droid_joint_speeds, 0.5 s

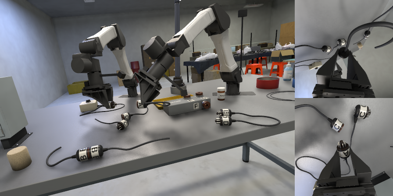R joints 6 24 88 62 86 90, 457 -201 72, 11 8 -99, 99 11 12, 31. L joints 40 23 99 10 83 -52, 475 -28 86, 49 -57 -66, 84 10 54, 31. Camera 977 197 250, -89 -38 -26, -36 92 -12

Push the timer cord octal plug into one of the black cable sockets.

[0.10, 0.05, -0.08, 0.10, -0.05, 0.22, 0.72, 0.31, -0.04, 0.34, -0.58, 0.40, -0.37, 0.73]
